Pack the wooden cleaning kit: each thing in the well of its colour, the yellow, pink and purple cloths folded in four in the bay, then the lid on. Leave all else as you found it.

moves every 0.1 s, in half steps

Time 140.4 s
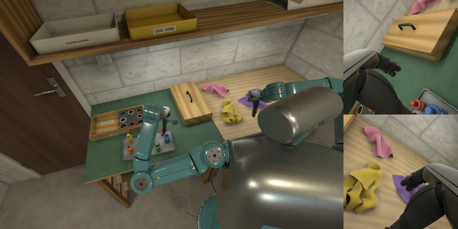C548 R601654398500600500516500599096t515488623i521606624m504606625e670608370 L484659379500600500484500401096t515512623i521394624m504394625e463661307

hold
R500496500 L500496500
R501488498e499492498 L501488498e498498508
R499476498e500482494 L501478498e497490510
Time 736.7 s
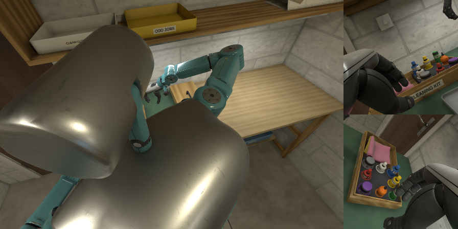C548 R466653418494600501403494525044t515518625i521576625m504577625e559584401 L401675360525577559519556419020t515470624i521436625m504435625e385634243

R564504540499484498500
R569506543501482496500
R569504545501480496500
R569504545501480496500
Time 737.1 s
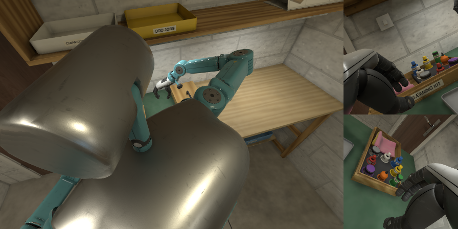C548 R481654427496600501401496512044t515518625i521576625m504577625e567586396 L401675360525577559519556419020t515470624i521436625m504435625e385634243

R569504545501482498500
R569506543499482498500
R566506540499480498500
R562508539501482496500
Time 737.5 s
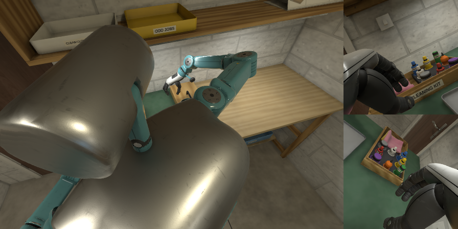C548 R495655436497600499400497499044t515518625i521576625m504577625e570587394 L401675360525577559519556419020t515470624i521436625m504435625e385634243

R560510539501484496500
R558512538501484498500
R555514535501484498500
R551514532501486498500
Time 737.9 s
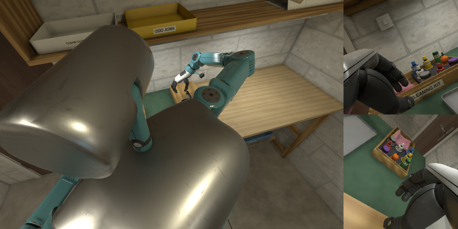C548 R508658444498600500401498487044t515518625i521576625m504577625e569587395 L401675360525577559519556419020t515470624i521436625m504435625e385634243

R549516532501486496500
R548516531501486496500
R542514528501488498500
R537514524501490498500
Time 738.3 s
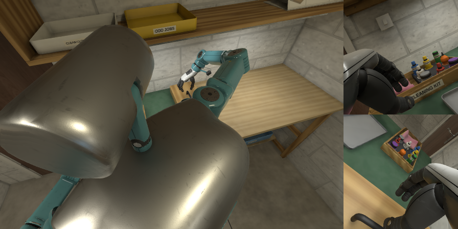C548 R517661451499600500402499478044t515518625i521576625m504577625e564586398 L401675360525577559519556419020t515470624i521436625m504435625e385634243

R530512520501492498500
R523510514501494498500
R514506510500496500500
R507502506500498500500
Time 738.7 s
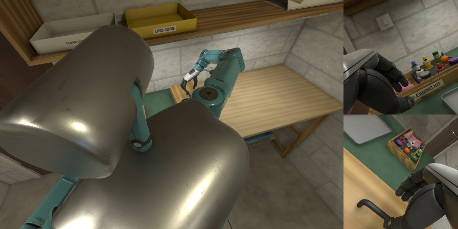C548 R522663454500600500404500474044t515518625i521576625m504577625e559587401 L401675360525577559519556419020t515470624i521436625m504435625e385634243

hold
hold
hold
R500506500t500505500i500495500m500496500
R500514500
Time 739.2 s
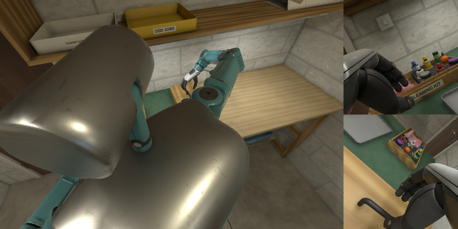C548 R522664454500600500404500474040t515520625i521574625m504575625e559587401 L401675360525577559519556419020t515470624i521436625m504435625e385634243

R500524500i500495500m500496500
R501530498t500505500i500495500m500496500e493516502
R501530498t500505500i500495500m500496500e493518502
R502528501i500496500m500496500e491516502
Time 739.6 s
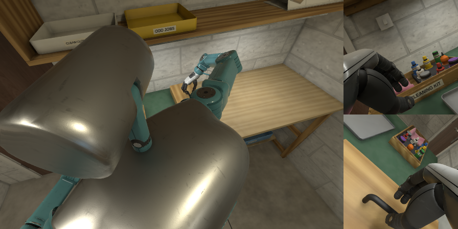C548 R522670454500600500404500474028t515526625i521568625m504570625e557590402 L401675360525577559519556419020t515470624i521436625m504435625e385634243

R500524500502498501500t500501500i500499500m500499500
R500522500t500505499i500497500m500499500
R500520500t500501500i500499500m500499500
R500520500t500503499i500498499m500499500
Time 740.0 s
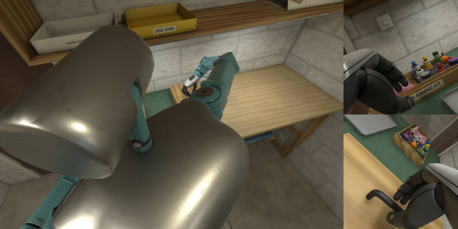C548 R522674453500600500404500473024t515529624i521565625m504568625e555593403 L401675360525577559519556419020t515470624i521436625m504435625e385634243

R500514500t500499500i500501500m500498500
R500508500
Re502510499
hold
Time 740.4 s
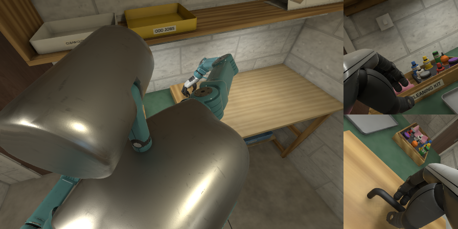C548 R522676454500600500404500473024t515528624i521566625m504567625e554595403 L400675360525577559519556419020t515470624i521436625m504435625e385634243

Rt500499500
Rt500502500i500498500m500498500
Rt500504500i500495500m500496500
hold
Rt500504500i500495500m500496500
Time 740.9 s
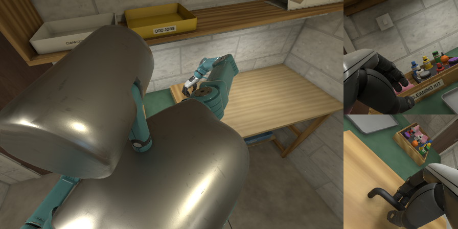C548 R522676454500600501404500473017t515531624i521563625m504563625e554595403 L401675360525577559519556419020t515470624i521436625m504435625e385634243

Rt500504500i500495500m500496500
Ri500499500m500496500
Rt500504500m500496500
Rt500504500m500501500
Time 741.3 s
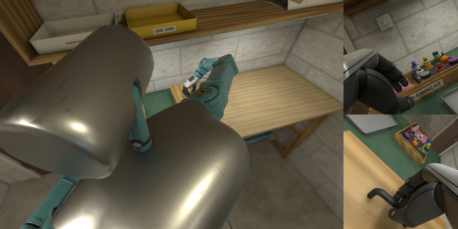C548 R522676454500600501404500473011t515535624i521561626m504560625e554595403 L401675360525577559519556419020t515470624i521436625m504435625e385634243

Rt500504500
Rt500499500i500498500m500499500
Rt501510496i499490497m500493498
Rt502522490i499482493m500489495
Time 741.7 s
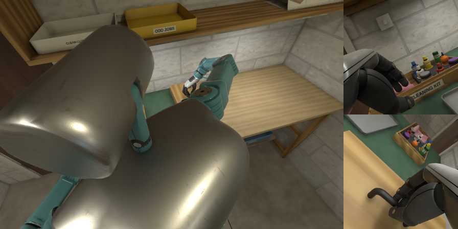C548 R522676454500600501404500473008t515537624i521560625m504560626e554595403 L401675360525577559519556419020t515470624i521436625m504435625e385634243

Rt504531485i499478490m500488494
Ri499480491
hold
hold
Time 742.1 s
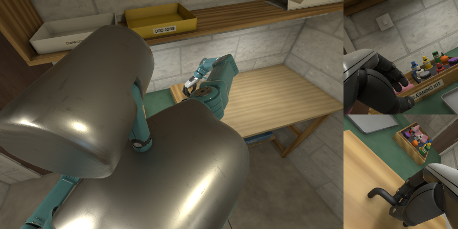C548 R522676454500600501404500473005t515539623i521559625m504559625e554595403 L401675360525577559519556419020t515470624i521436625m504435625e385634243

hold
hold
R498496499
hold
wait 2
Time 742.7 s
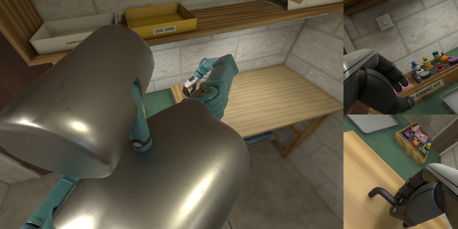C548 R522676454500600501404500473005t515539623i520559625m504559625e555595403 L401675360525577559519556419020t515470624i521436625m504435625e385634243

R500494500
R500492500
R500488500
R498484499
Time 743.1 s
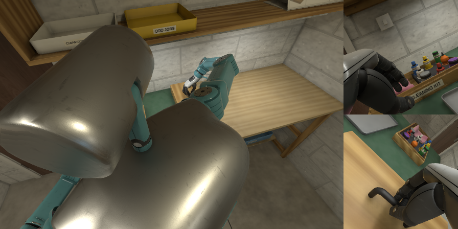C548 R522675454500600501404500473005t515539623i520559625m504559625e555594402 L401675360525577559519556419020t515470624i521436625m504435625e385634243

R498478499
R500470500498500499500
R500464500
R499464498
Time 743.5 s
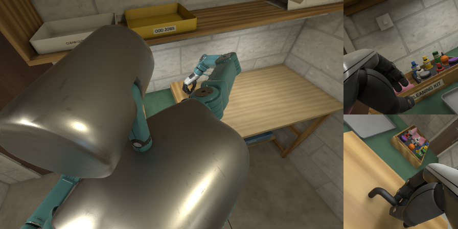C548 R522669454500600500404500473005t515539623i520559625m504559625e557592402 L401675360525577559519556419020t515470624i521436625m504435625e385634243

R495460497500502500500
R493458496500504500500t503529486
R489458495500506500500
R483460493500510500500
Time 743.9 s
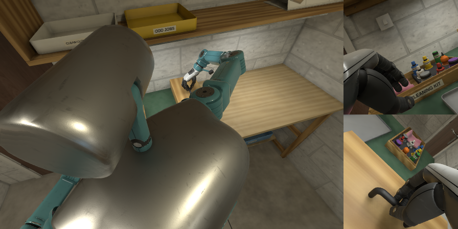C548 R520661453500600500403500475005t515539623i520559625m504559625e562589399 L401675360525577559519556419020t515470624i521436625m504435625e385634243

R477462492500514500500
R472464488499516502500
R466466487499518502500
R463470484500520500500
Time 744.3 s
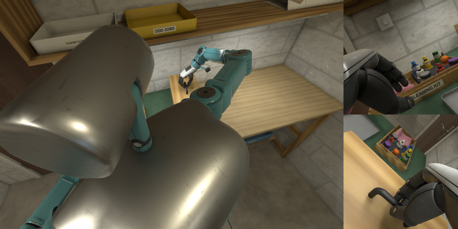C548 R514654450500600500401500487005t515539623i520559625m504559625e567586396 L401675360525577559519556419020t515470624i521436625m504435625e385634243

R459472483500522500500
R457478482500524500500
R455482484500526500500
R453486483499526502500
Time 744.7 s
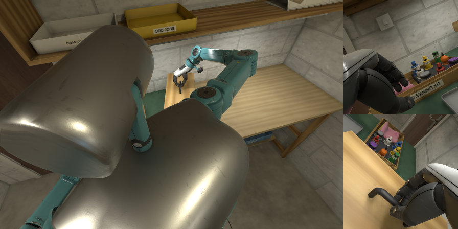C548 R505650447501600500400501505005t515539623i520559625m504559625e570585394 L401675360525577559519556419020t515470624i521436625m504435625e385634243

R451490483499526502500
R453492483500524500500
R453494483500524500500
R451494483499526502500
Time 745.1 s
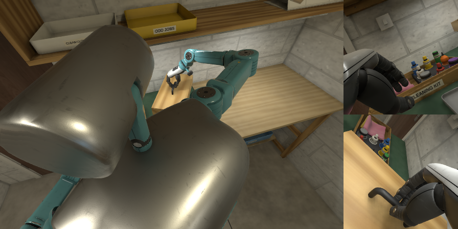C548 R495648443501600500403501523005t515539623i520559625m504559625e570585394 L401675360525577559519556419020t515470624i521436625m504435625e385634243

R451496481499526502500
R451496483500524500500
R449496482500524500500
R451496483500526500500
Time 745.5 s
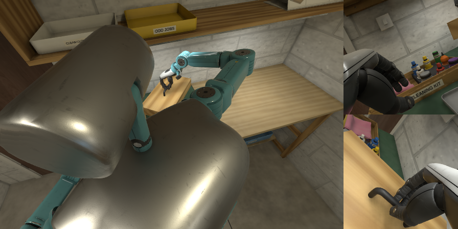C548 R484648439500600500409501541005t515539623i520559625m504559625e567586396 L401675360525577559519556419020t515470624i521436625m504435625e385634243

R451496483499526502500
R451496483499526502500t502529486m501490496
R451498483500526500500
R455498484500524500500
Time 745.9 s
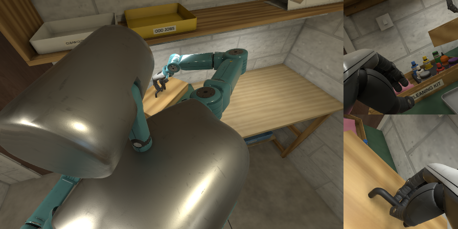C548 R474648436500600499418500558005t515539623i520559625m504559625e561587400 L401675360525577559519556419020t515470624i521436625m504435625e385634243

R472496490500514500500
R489496495
hold
hold
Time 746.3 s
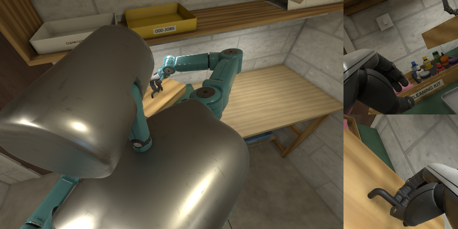C548 R470648434500600499422500563005t514539623i520559625m504560625e558587401 L401675360525577559519556419020t515470624i521436625m504435625e385634243

hold
hold
R502500501
hold
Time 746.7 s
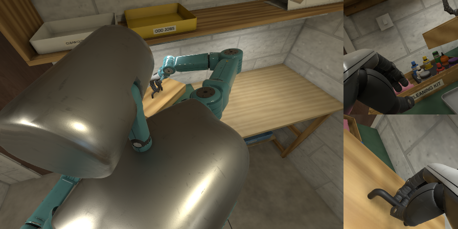C548 R470648434500600499422500563005t514539623i520559625m504560625e558587401 L401675360525577559519556419020t515470624i521436625m504435625e385634243

Rt504528486m500488495
hold
hold
R479498492500512500500
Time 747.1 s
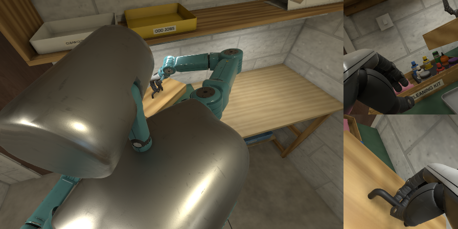C548 R470648434500600499422501563005t514539623i520559625m503559626e559587401 L401675360525577559519556419020t515470624i521436625m504435625e385634243

R459498485500522500500
R449496482502526501500
R449496482502526501500e451500522
R449496482500524500500
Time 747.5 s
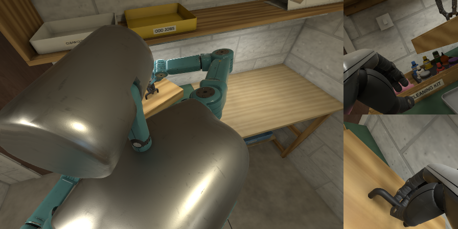C548 R460648431500600500434500575005t514539623i520559625m503559626e549589406 L400675360525577559519556419020t515470624i521436625m504435625e385634243

R450496485500522500500
R448498484500520500500
R449498482500518500500
R447498482500516500500
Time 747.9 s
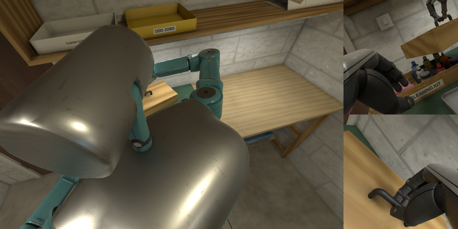C548 R449648427500600499447501585005t514539623i520559625m503559626e536590409 L401675360525577559519556419020t515470624i521436625m504435625e385634243

R446498484502516501500
R444498485502514501500
R444498483500512500500
R444498483500510500500e434500499
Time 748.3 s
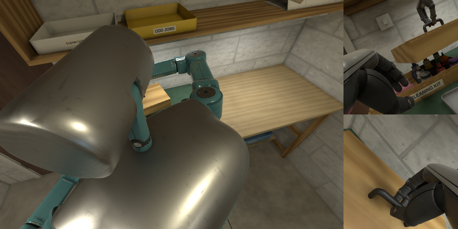C548 R437648424500600500456500590005t514539623i520559625m503559626e521592410 L401675360525577559519556419020t515470624i521436625m504435625e385634243

R444498483500508500500e433496496
R443496483500508500500
R443498483500510500500
R442498485502510501500
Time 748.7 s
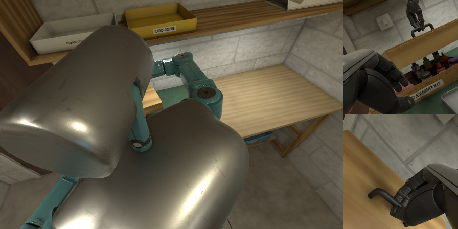C548 R425649420500600499463501593005t514539623i520559625m503559626e507592408 L401675360525577559519556419020t515470624i521436625m504435625e385634243

R444498485502510501500
R446498484500510500500
R446500484499510502500
R450502485502508501500m501488494
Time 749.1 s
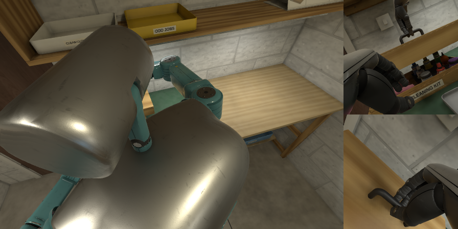C548 R413649417500600499470501595005t514539623i520559625m503559626e493594404 L401675360525577559519556419020t515470624i521436625m504435625e385634243

R456502486502506501500
R464502488500506500500
R471502492500506500500
R477504494
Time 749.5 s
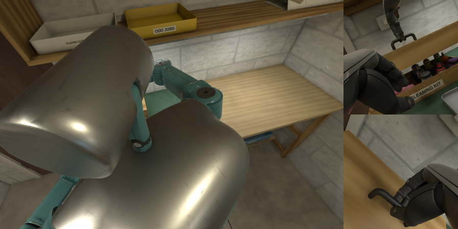C548 R405650414500600499475501597005t514539623i520559625m503559625e484595399 L401675360525577559519556419020t515470624i521436625m504435625e385634243

R483504495501502502500
R490502497
R496502499
R498500499500500500500
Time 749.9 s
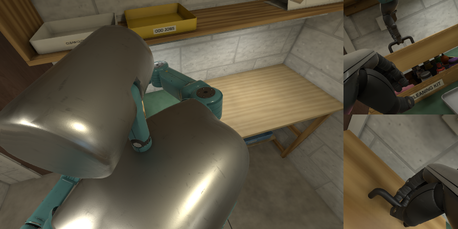C548 R402651413499600500476500597005t514539623i520559625m503559625e482596398 L401675360525577559519556419020t515470624i521436625m504435625e385634243

hold
hold
R501498498
hold
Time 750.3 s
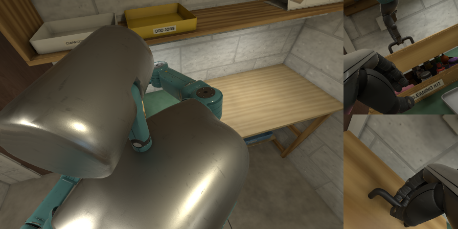C548 R402652413499600500476500597005t514539623i520559625m503559625e482596397 L401675360525577559519556419020t515470624i521436625m504435625e385634243

hold
hold
R500500500
R498502499e494492498
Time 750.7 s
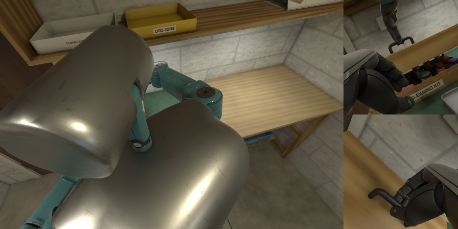C548 R402652413499600500476500597005t514539623i520559625m503559625e482596397 L401675360525577559519556419020t515470624i521436625m504435625e385634243

R496506499501500498500
R496508499
R496510499
R496510501
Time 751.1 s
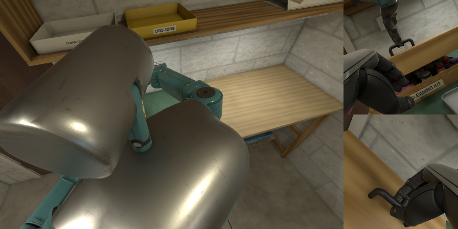C548 R401654413500600500476500597005t514539623i520559625m503559625e480596396 L401675360525577559519556419020t515470624i521436625m504435625e385634243

R496510499501500498500
R498512499
R498512499
R500512500
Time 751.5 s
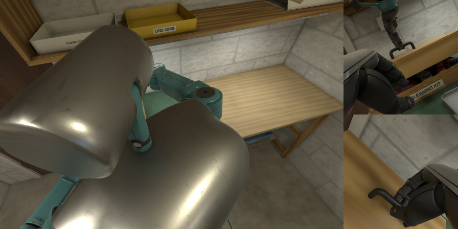C548 R401657413501600500476500597005t514539623i520559625m503559625e479597395 L401675360525577559519556419020t515470624i521436625m504435625e385634243

R501512498
R501514498
R500514500
R500512500m502487493
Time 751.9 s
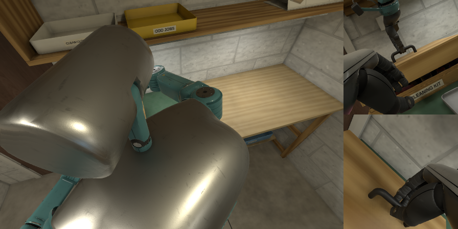C548 R401661413501600500476500597005t514539623i520559625m503559625e479599395 L401675360525577559519556419020t515470624i521436625m504435625e385634243

R500512500
R500512500
R500508500
R500502500
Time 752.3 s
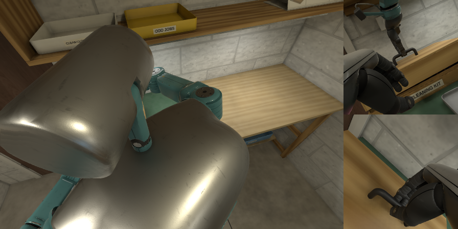C548 R401664413501600500476500597005t515539623i520559625m505559625e479601394 L401675360525577559519556419020t515470624i521436625m504435625e385634243

R500500500
hold
hold
hold
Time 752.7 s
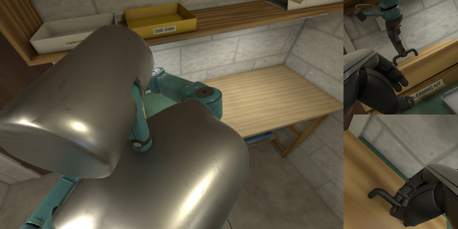C548 R401664413501600500476500597005t515539623i520559625m505559625e478601394 L401675360525577559519556419020t515470624i521436625m504435625e385634243

hold
hold
R501498498499502502500
hold
hold
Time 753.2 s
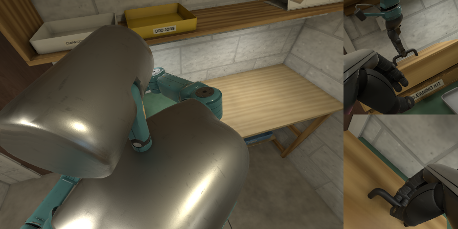C548 R401664413500600500477500597005t515539623i520559625m505559625e479601394 L401675360525577559519556419020t515470624i521436625m504435625e385634243

R500500500
hold
hold
R501498498
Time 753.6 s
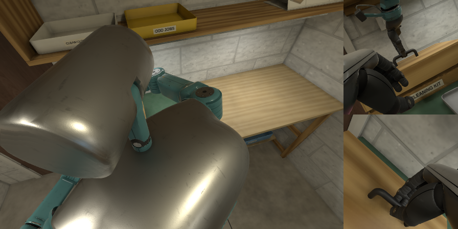C548 R401664413500600500477500597005t515539623i520559625m505559625e479601394 L401675360525577559519556419020t515470624i521436625m504435625e385634243

hold
hold
hold
hold
